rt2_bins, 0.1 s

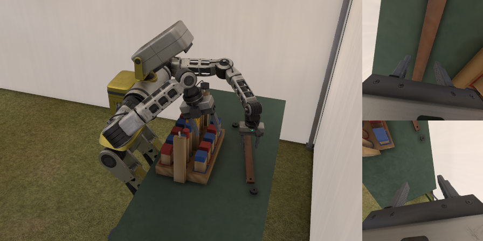R 407 -330 385, 38 0 -92, 92 2 38, 71. L 529 55 53, 0 0 -100, -98 -21 0, 58. Base. Camera 641 -1367 1162, -25 78 -57, 95 30 0

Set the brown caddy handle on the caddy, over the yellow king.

0 128 128 128 128 128 128 91 128 128 122 128 128 128 120 128 128 128
